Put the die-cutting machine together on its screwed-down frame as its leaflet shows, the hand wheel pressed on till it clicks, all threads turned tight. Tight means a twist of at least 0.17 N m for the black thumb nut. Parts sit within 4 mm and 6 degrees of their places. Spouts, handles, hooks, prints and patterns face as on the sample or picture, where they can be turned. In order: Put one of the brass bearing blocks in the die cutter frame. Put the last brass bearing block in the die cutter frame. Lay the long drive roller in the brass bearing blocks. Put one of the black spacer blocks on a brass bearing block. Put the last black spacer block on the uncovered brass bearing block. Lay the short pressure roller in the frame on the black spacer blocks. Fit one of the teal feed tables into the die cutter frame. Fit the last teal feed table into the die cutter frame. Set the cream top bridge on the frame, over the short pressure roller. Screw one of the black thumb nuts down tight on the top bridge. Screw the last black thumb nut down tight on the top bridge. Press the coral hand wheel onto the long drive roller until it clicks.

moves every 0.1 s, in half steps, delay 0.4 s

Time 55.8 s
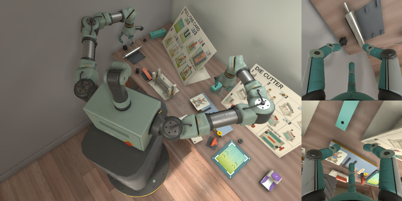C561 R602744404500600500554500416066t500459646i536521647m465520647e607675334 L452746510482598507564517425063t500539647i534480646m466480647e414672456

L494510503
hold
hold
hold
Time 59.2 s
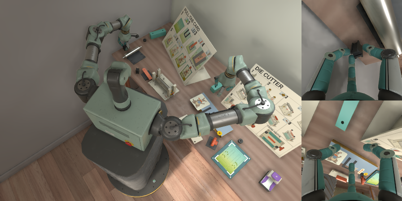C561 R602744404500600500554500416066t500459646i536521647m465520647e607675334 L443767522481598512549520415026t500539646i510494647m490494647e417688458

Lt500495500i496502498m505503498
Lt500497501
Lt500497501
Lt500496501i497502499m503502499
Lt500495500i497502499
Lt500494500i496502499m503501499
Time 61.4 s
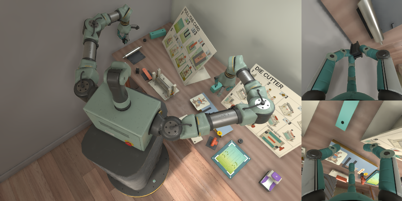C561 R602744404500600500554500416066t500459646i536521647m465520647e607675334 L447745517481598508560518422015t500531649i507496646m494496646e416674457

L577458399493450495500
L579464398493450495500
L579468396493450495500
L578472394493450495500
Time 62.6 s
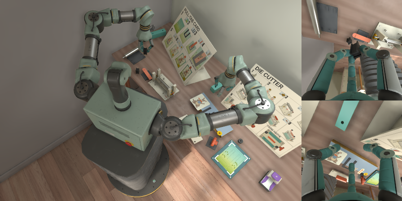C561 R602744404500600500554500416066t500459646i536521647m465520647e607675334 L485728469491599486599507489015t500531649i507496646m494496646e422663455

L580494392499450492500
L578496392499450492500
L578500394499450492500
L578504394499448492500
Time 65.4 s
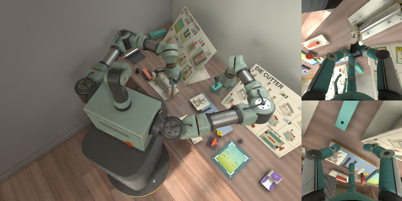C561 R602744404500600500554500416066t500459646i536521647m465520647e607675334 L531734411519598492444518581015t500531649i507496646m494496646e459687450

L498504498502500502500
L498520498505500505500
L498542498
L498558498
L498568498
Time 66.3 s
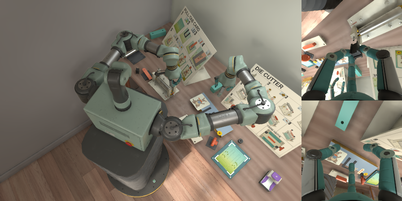C561 R602744404500600500554500416066t500459646i536521647m465520647e607675334 L531740411517598493441515580015t500531649i507496646m494496646e460690449

L498542498
L498530498
L498518498
hold
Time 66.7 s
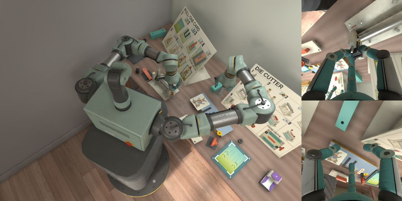C561 R602744404500600500554500416066t500459646i536521647m465520647e607675334 L531752411517598493442515580015t500531649i507496646m494496646e460698449

L498504498
hold
hold
L498498498t500489498i511494501m489494501
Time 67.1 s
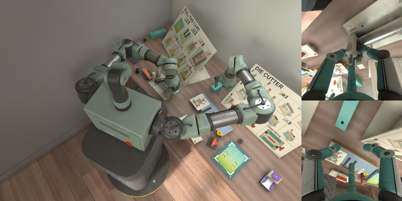C561 R602744404500600500554500416066t500459646i536521647m465520647e607675334 L531758411517598493442515580015t500531649i507496646m494496646e459702449

Lt500497498i519489501m480489501
Lt500504498i525486501m475486501
Lt500506497i518490500m482490500
Lt500506498
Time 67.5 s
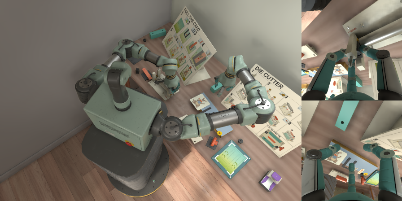C561 R602744404500600500554500416066t500459646i536521647m465520647e607675334 L531759411517598494442515580015t500531648i507496646m494496646e459703449

Li503498500
Lt500501501
L496496501
hold
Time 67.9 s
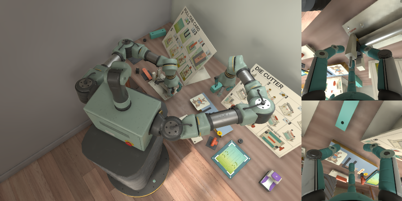C561 R602744404500600500554500416066t500459646i536521647m465520647e607675334 L531759411517598493442515580049t500533647i528484647m472484647e460703449

hold
L498494498
L498482498
L498466498
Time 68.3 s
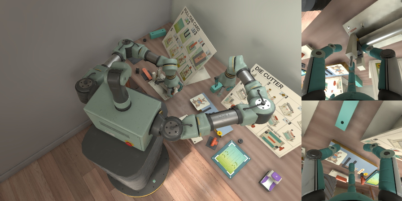C561 R602744404500600500554500416066t500459646i536521647m465520647e607675334 L531759411517598493442515580057t500536646i531482647m469482646e459703449

L498438498
L496414499
L496396501500498502500
L489396506500494502500
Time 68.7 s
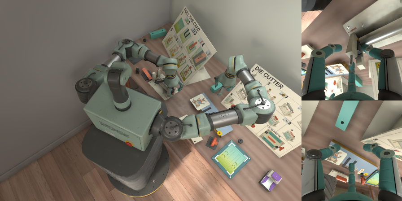C561 R602744404500600500554500416066t500459646i536521647m465520647e607675334 L531757411517598493442515580056t500536647i531482647m469482646e459702449

L467408525501486504500
L442426548503476506500
L415448572503470508500
L399466585501466508500
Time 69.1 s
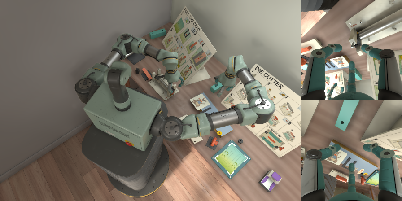C561 R602744404500600500554500416066t500459646i536521647m465520647e607675334 L531744411516598494441515579056t500536647i531482647m469482646e460694449

L391482592501464508500
L388496594501462508500
L390506594501462508500
L390514594499462510500
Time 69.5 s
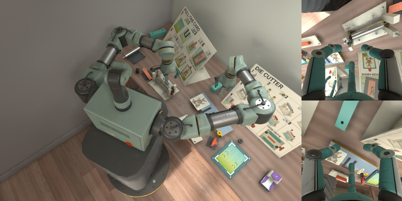C561 R602744404500600500554500416066t500459646i536521647m465520647e607675334 L520732422514599497429512570056t500536647i531482647m469482646e449683454

L392524594499462510500
L391532592499462510500
L395546589499462508500
L401556584499464508500
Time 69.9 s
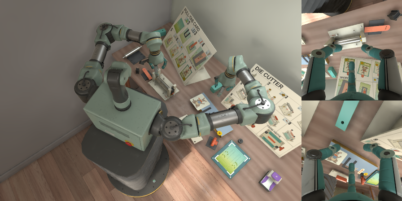C561 R602744404500600500554500416066t500459646i536521647m465520647e607675334 L501732437510600500415508553056t500536647i531482647m469482646e429683458

L413568573499466508500
L429572558499470508500
L453566537499476506500
L473554522501484504500
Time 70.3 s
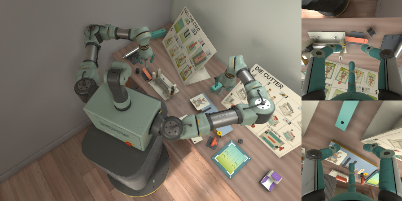C561 R602744404500600500554500416066t500459646i536521647m465520647e607675334 L486738451505600500407505535056t500536647i531482647m469482646e416685458

L487536508500490502500
L494522503500494502500
L498510500
L500504498500498500500
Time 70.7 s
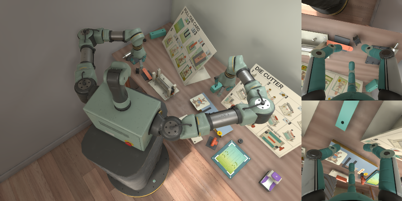C561 R602744404500600500554500416066t500459646i536521647m465520647e607675334 L475750460501600500402501520056t500536647i531482647m469482646e405691457

hold
hold
L498496498
hold
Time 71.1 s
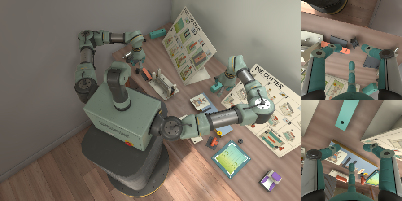C561 R602744404500600500554500416066t500459646i536521647m465520647e607675334 L474754461500600500401500516056t500536647i531482647m469482646e404694457

Lt500503500i498502501m502501501
hold
Lt500503500i498502501m502501501
Li498501501m502501501
Li497501501m502501501
Lm502501501
Li497501501m502501501
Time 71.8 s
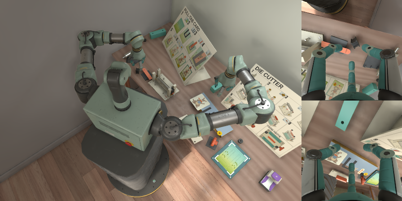C561 R602744404500600500554500416066t500459646i536521647m465520647e607675334 L474754461500600500401500516056t500538647i530483647m469482647e404695457

Li498502501m502501501
Li498502501m503501501
Li497502501m503501501
Li497502500m503502501
Li496502500m503502500
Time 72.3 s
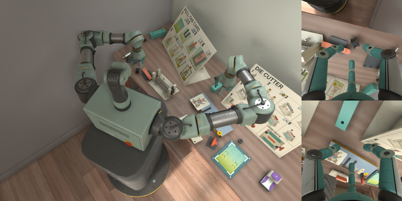C561 R602744404500600500554500416066t500459646i536521647m465520647e607675334 L474754461500600500401500516052t500539647i526484649m472484649e404695457

Li495503499m504503500
Lm505503499
Li494503498m505503498
Li495502499m505503499
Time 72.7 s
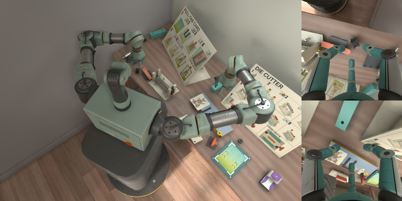C561 R602744404500600500554500416066t500459646i536521647m465520647e607675334 L474754461500600500401500516048t500539647i524487650m475485650e404695457

Li496502499m504502499
Li496502500m503502500
Li496502499m504502499
Li496503499m504502499
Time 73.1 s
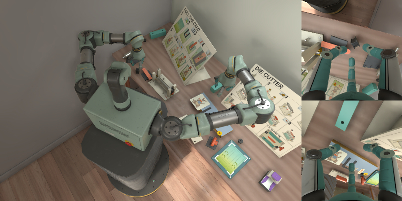C561 R602744404500600500554500416066t500459646i536521647m465520647e607675334 L474754461500600500401500516040t500539647i518490648m480489649e404695457

Li496503499m504502499
Li497502499m504502499
Lm504502499
hold
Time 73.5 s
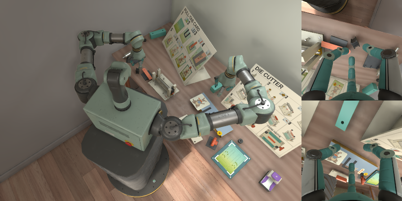C561 R602744404500600500554500416066t500459646i536521647m465520647e607675334 L474754461500600500401500516033t500539647i514492648m484491648e404695457

hold
L500516498
L500536498
L500554498
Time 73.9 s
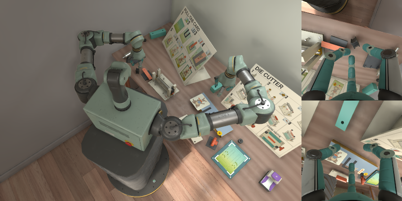C561 R602744404500600500554500416066t500459646i536521647m465520647e607675334 L474754461500600500401500516027t500539647i510494647m489493647e404695457

L498558500
L498552498
L498542498
L498528498
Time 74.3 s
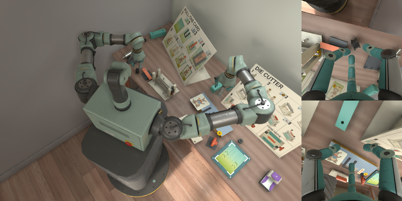C561 R602744404500600500554500416066t500459646i536521647m465520647e607675334 L475757461500600500401500516026t500539647i510494647m490494647e404696456

L498518498
hold
hold
hold
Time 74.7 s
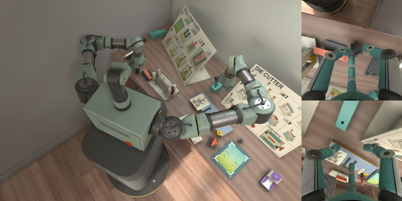C561 R602744404500600500554500416066t500459646i536521647m465520647e607675334 L475766461500600500401500516026t500539647i510494647m490494647e404702456

hold
Lt500496501i495503498m504503498
hold
Lt500496501
Lt500495500i496502498m504502498
Lt500494500m504502499
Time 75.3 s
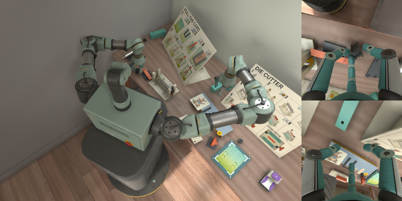C561 R602744404500600500554500416066t500459646i536521647m465520647e607675334 L475768461500600500401500516026t500539647i510494647m490494647e404703456

Lt500494500i497501499
Lt500494499
Lt500493499
hold
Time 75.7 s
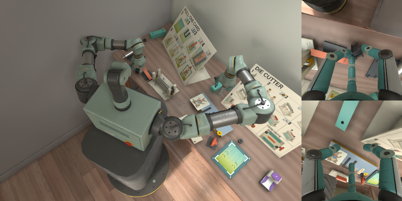C561 R602744404500600500554500416066t500459646i536521647m465520647e607675334 L475768461500600500401500516018t500534648i507497645m493496645e404703456

hold
hold
L498486498
L498470498
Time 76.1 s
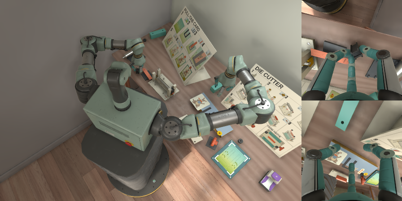C561 R602744404500600500554500416066t500459646i536521647m465520647e607675334 L475768461500600500401500516015t500530648i507496646m494496646e404703456

L498446498
L498430498
L498428498
L500436498500502500500
L507446495500508500500
L517454490500516500500
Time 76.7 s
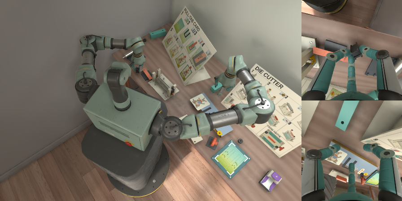C561 R602744404500600500554500416066t500459646i536521647m465520647e607675334 L474764461500600500401500516015t500530648i507495646m494495646e404701456

L533452479500528500500
L548448469500538500500
L562444463500544500500
L567444458500546500500
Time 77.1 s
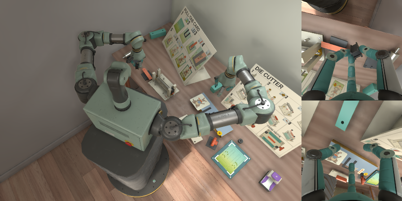C561 R602744404500600500554500416066t500459646i536521647m465520647e607675334 L475753461500600500402500518015t500530648i507495646m494495646e405693457

L569448458500546500500
L569450456500548500500
L571452458500548498500
L571456456500546498500
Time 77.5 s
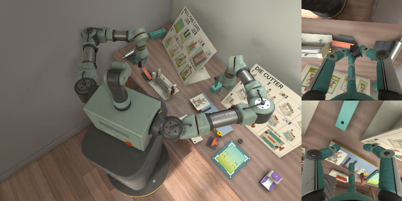C561 R602744404500600500554500416066t500459646i536521647m465520647e607675334 L482746457500600500406500535015t500530648i507495646m494495646e411689458

L565464461500542498500
L558474464500536500500
L545488472500528500500
L530500480500520500500
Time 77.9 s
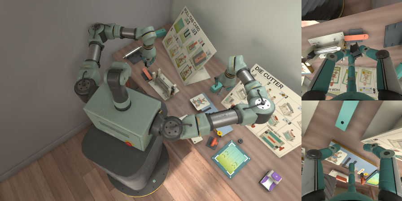C561 R602744404500600500554500416066t500459646i536521647m465520647e607675334 L495737449500600500421500561015t500530648i507495646m494495646e427681458

L515506490500512498500
L505508495500508498500
hold
hold
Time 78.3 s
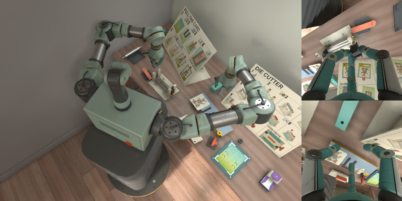C561 R602744404500600500554500416066t500459646i536521647m465520647e607675334 L504733444500600500434500575015t500530648i507495646m494495646e435678457

hold
hold
L496514499
L496532499500498502500
